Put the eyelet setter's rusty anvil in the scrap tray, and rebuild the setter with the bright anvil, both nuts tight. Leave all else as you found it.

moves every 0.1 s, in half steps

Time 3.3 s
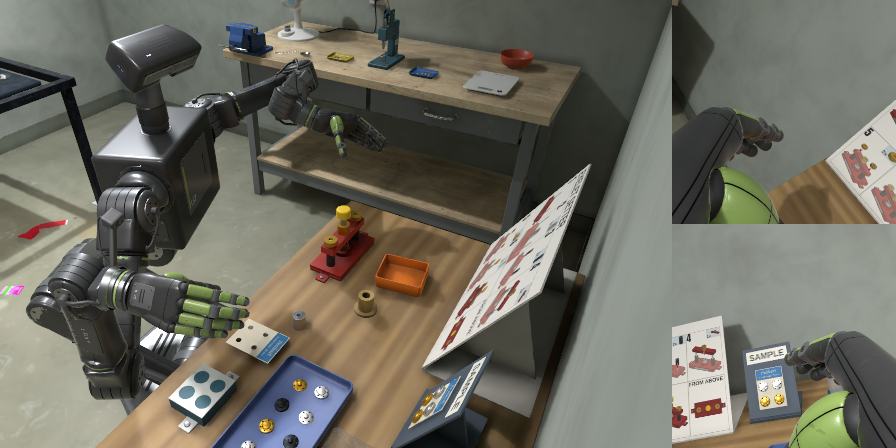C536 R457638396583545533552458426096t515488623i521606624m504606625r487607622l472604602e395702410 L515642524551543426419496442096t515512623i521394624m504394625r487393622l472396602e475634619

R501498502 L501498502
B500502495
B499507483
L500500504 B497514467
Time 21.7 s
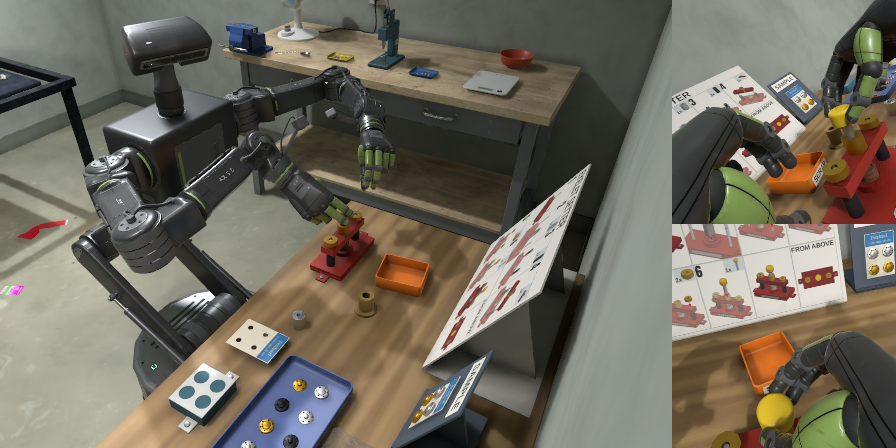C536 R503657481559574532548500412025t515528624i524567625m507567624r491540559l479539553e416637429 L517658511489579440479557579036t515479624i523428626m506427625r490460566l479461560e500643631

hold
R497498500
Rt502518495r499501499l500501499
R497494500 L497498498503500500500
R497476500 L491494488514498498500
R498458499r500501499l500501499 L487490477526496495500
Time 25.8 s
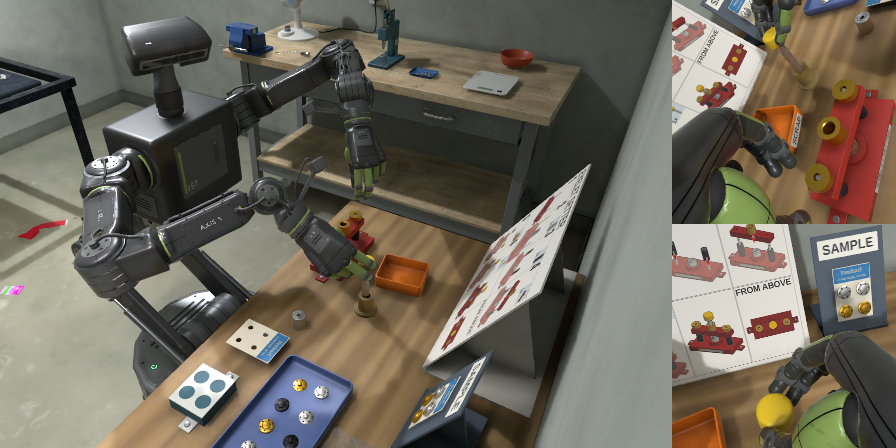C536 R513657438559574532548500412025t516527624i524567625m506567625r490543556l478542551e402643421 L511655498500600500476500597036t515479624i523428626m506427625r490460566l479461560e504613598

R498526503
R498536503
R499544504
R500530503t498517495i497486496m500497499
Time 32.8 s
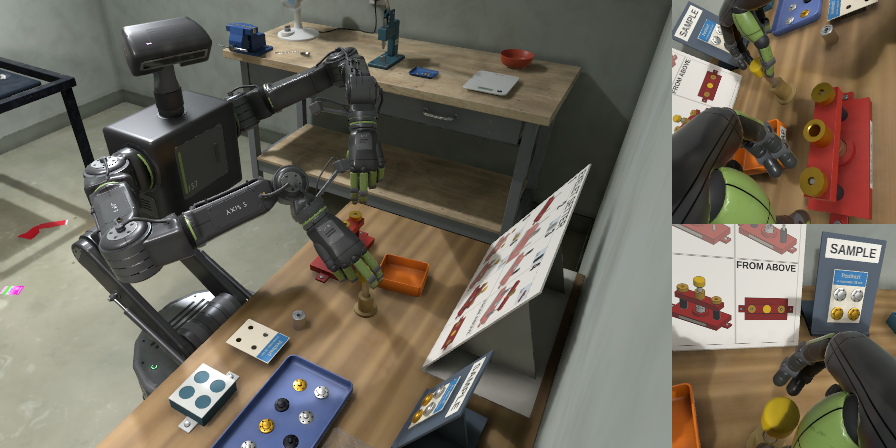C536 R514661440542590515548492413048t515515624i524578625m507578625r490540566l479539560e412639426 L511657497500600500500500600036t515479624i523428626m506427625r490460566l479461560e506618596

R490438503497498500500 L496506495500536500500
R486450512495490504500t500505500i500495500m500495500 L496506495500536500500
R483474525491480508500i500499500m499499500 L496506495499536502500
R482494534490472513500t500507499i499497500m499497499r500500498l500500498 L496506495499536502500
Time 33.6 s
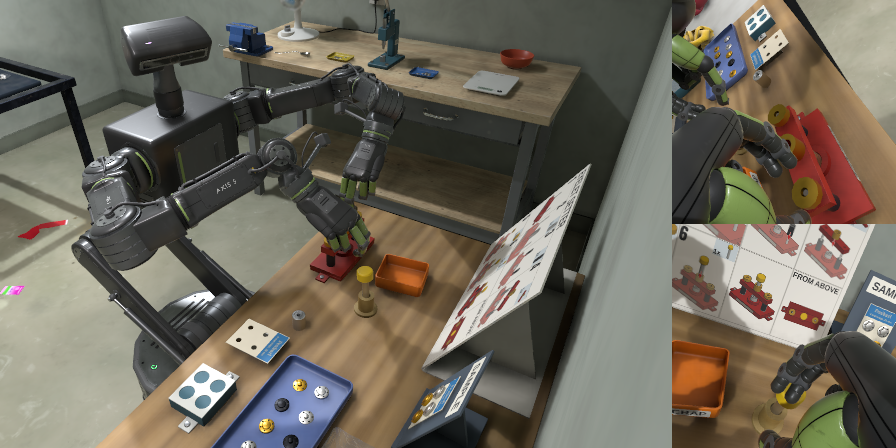C536 R506655452524596513576490436033t515524624i524572625m506571625r490540565l478539559e410632426 L510660494500600499551501586036t515479624i523428626m506427625r490460566l479461560e509626586

R478506541487468513500t500497501m500502501
R478504541487468513500
R477504543489470514500 L499498504500500500500
R477504543489470514500
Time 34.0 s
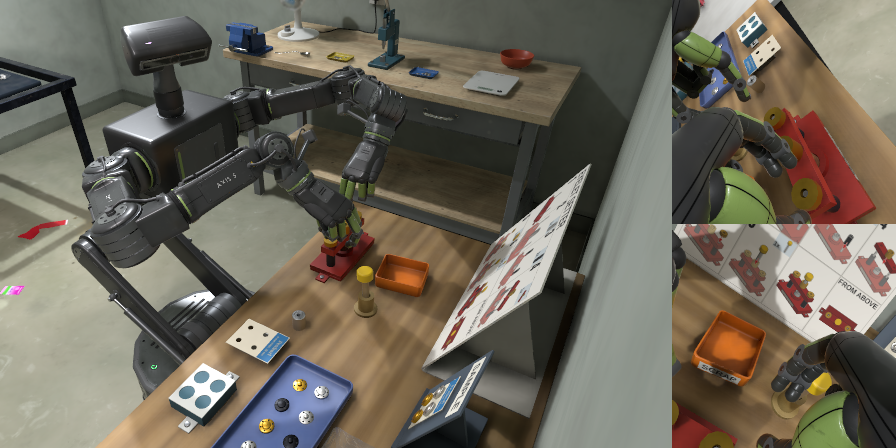C536 R501657460511599508590494456036t515521625i524573625m506572625r490540566l478539560e410631426 L510660494500600499554501584036t515479624i523428626m506427625r490460566l479461560e509627584

R480504543489468511500 L499498502
R480504540489470511500
R481504538489472511500
R485502529493478510500
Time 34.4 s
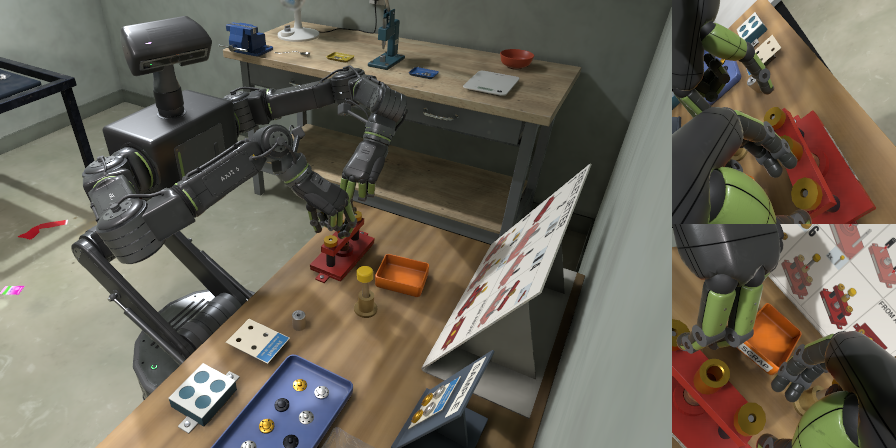C536 R496658468501600501597499477036t515521625i524573625m506572626r490540566l478539560e413630428 L510660494500600499554501584036t515479624i523428626m506427625r490460566l479461560e509627584

R492500514
hold
R497498500500500500500
hold
R500506503500508500500 L498506499500506500500
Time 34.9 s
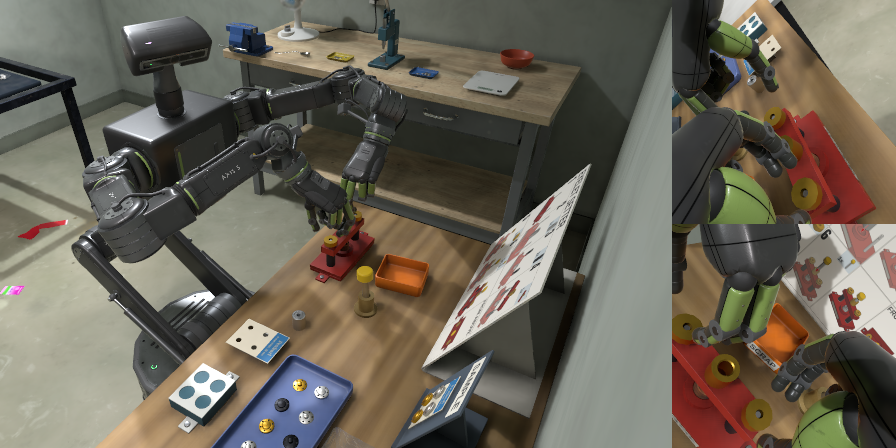C536 R496659469500600500598500479036t515521625i524573625m506572626r490540566l478539560e413630428 L510660494500600499554501584036t515479624i523428626m506427625r490460566l479461560e509627584

R504522505500520500500e512500507 L496520495500520500500
R502534507500526500500i500499500e514500508 L496532495500526500500t500499500m500501500
R501534506498526499500 L497534498500526500500
R499526502498544499500t500506500i500489500m500489500 L497524500500544500500t500489500i500506500m500511500
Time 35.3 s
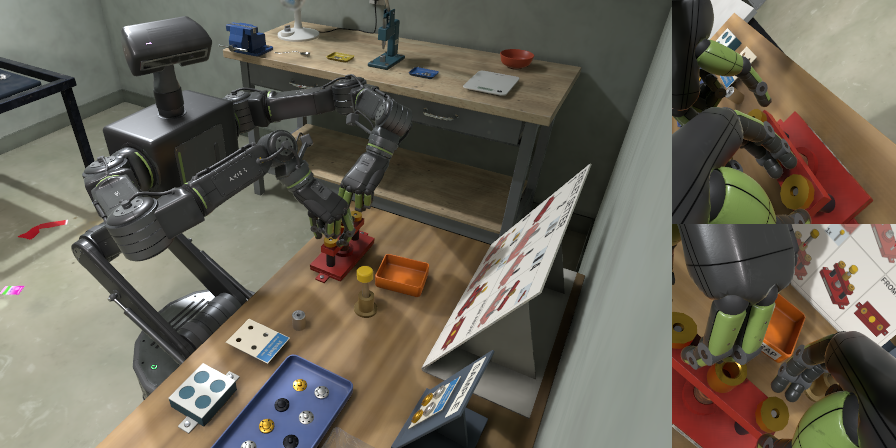C536 R497666470500600500592500460035t515522625i524571625m506572626r490540566l478539560e416630429 L510666493500600499570501572033t515477624i523428626m506429625r490460566l479461560e510632580

R499512502500576500500 L496512502501578498500t500490500e488512417
R499500502500574500500t500506500i500495500m500494500 L496510502503576500500t500496500i500506500m501503501e482506415
R497498500499540502500t500505500i500502500m500500499 L497500500502540501500t500501500i500506500m500499500
Rt501509498i499495499m500493497r500500499l501500499 Lt500489497i500504499m500505498r500500499l500500499
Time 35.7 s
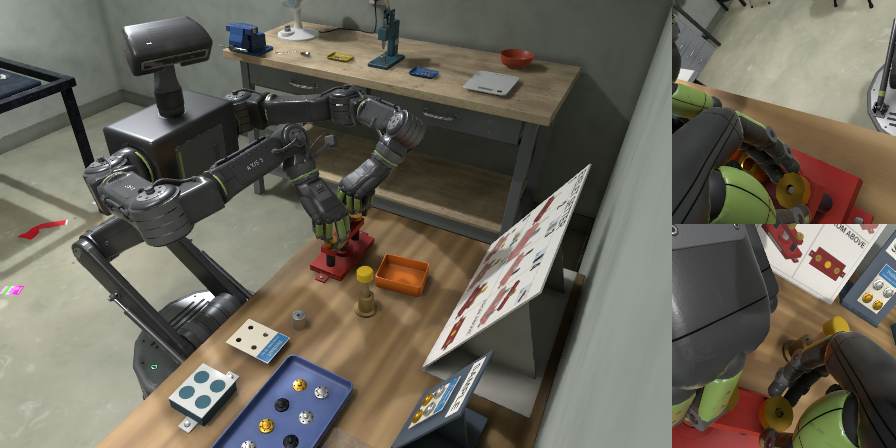C536 R497667470500600500568500427025t515527625i524567626m506566626r490540566l478539560e423627436 L510668493499600499592501538025t516475625i524435626m506434626r490460566l479461560e507633567

Rt502518494i498489497m500488495r500500497l501500497 L496498502t501479494i499508497m499510496r500500497l501500497
Rt503525491i498484495m499485494 Lt501478493
R499498502500474500500t502523492r500500497l501500497 L497498500501476498500t501480494m500509497r500500497l501499497
R498498503500430500500t502517495i498490497m500491497r500500497 L499498502500432497500t501479494i499508498r500500497
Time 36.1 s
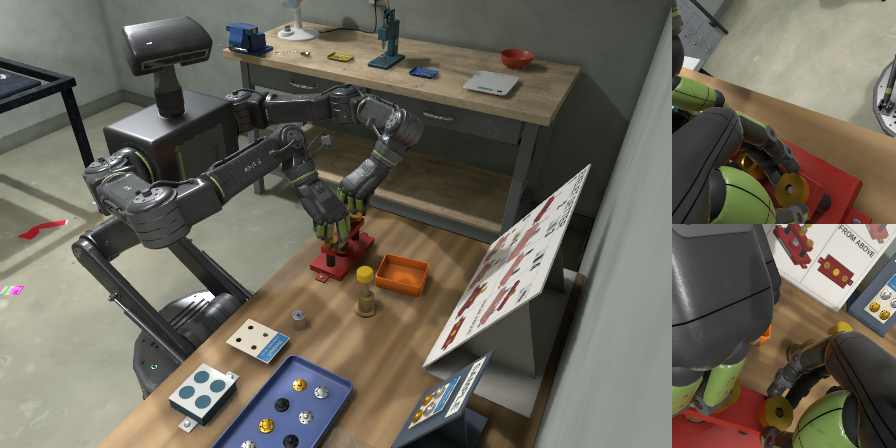C536 R497667470500600500578500438021t515528624i524564625m505564625r490540562l479539556e422628435 L510668493500600500586500551022t515473624i524436625m506435625r490460562l479460556e508633569

R498496503501402498500l500500498e442528453 L499498502500402497500t501481495i499507498l500500498e516484601
R498498503503394500500t501518494i498489497m500490496r500500497l500500498 L499498502498394499500r500500497l500500498
R498498503503398500500t502522493i498487496m500488495l500500498 L500498500498396499500t504478492i498509497m499511495l500500498e496460578
R498498503501404498500t502524491i498485495m500486494r500501497l500501498 L500498500498404499500t504475492i498510497m499513495r500499497l500499498e485442556
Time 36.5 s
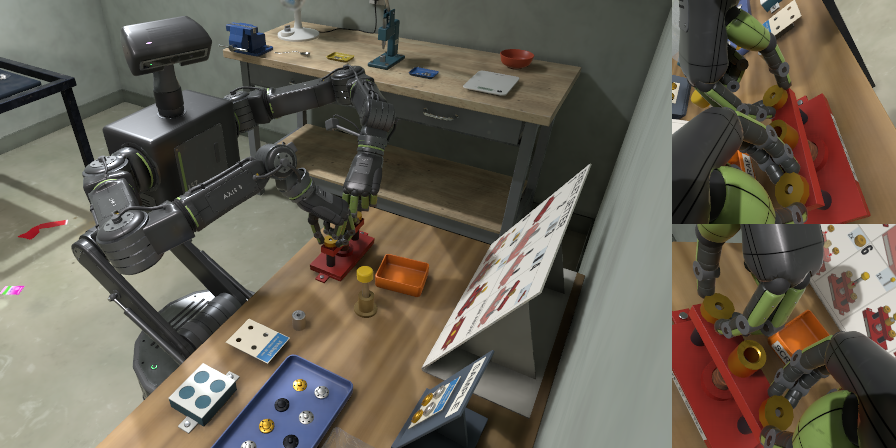C536 R497667470500600500600500509021t515528624i524565626m506564626r490540559l479540553e412635426 L510668493501600501527499596022t515472624i524435625m506435625r490460559l479460553e510628588

R498498503501414498500l500501498 L500498500497414500500t504474491i498511497m499513495l500499498
R498496503503444500500 L500496500497444500500r500499498
R499496504503478500500r500501499l500501499 Lr500499499l500499499
L500498500500496500500r500499499l500499499
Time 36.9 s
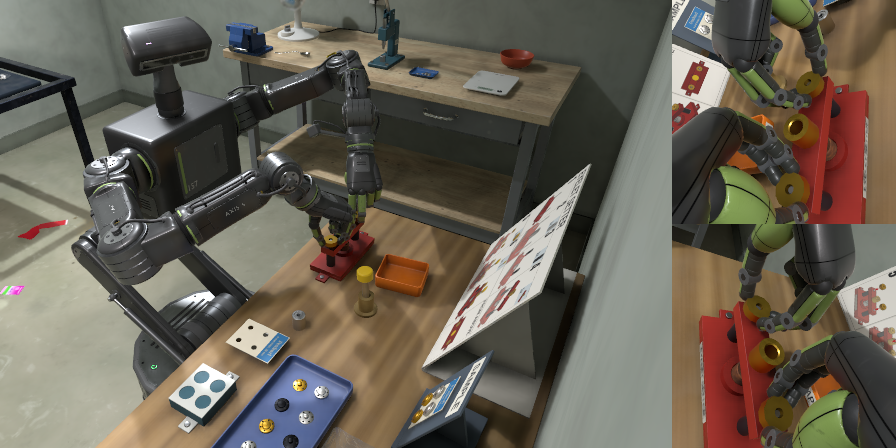C536 R497667470500600500591499541021t515528624i524564625m507564626r490541557l478541552e411640425 L510668493500600500494500600021t516472624i524436625m505436625r490459557l478459552e507619593

hold
Ri497487496m499487495r499501499l500501499
R492496507t502520494i498490497m499490496 L503496502t502479493i499509497m500509496r500499499
R467494523t501508498i499496499m500496499r500501500 L526496522t501492498i500503499m500504499r500499500e501502516
R444490540t501499500i501500500m501500500r501499501l500499501 L550492540t500501500i500499500m500499500r500501500
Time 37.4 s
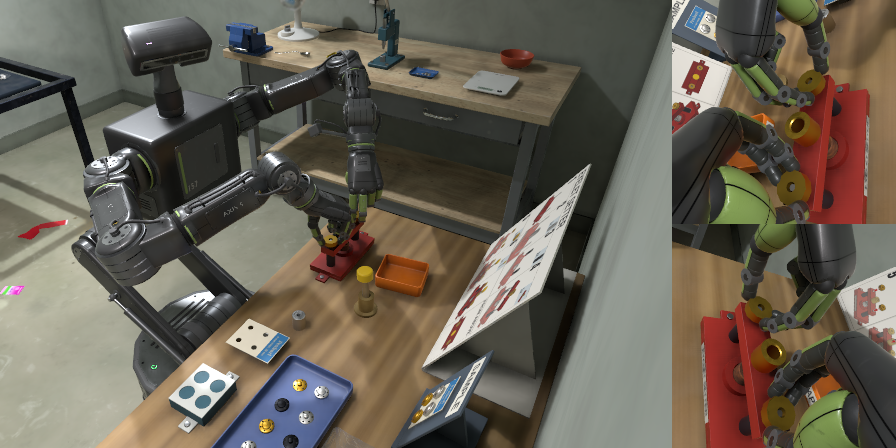C536 R495666471501600501591499541021t513531623i524564626m506570627r490542556l478542551e410639425 L511668494500600500494500600021t518470624i525431626m505437625r490458556l478458551e507619595

R465480529t502493501i500503500m501497498 L532478524t498506500i498501499m500496500r500501500
R512470491t500489501i501508500m500498497 L480470493t499511501i498503499m500492501
R539482449t500493501i500507500m499506499r499500503l500500501 L434480477i500497499m500493500r500501504l500501501
R539506419m499505500r499499504l501497503 L410502486t499504500i501497500l501502505e489474491
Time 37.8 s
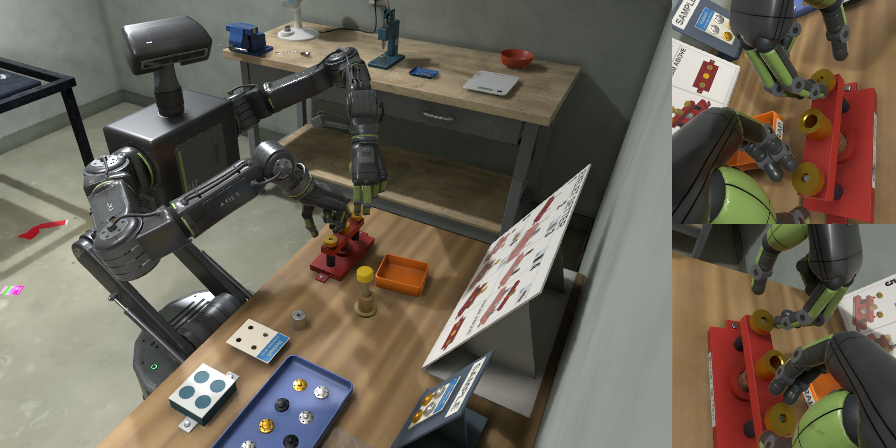C536 R495662470500600500591499541031t515523624i525569625m507570625r491541558l478541552e410638425 L510663495500600499494501600031t516477624i523430625m505431625r490459557l478459551e506617595

R514520435m499502500r500499503l501498505 L434518505t499501500m501498500r500501507l500501504
R487522475i499501500r500499505l500500504e480508490 L476522522l501502504
R475512523l500500503 L526512522r500500504l501502503
R471500558r500501503 L560502513l501501503
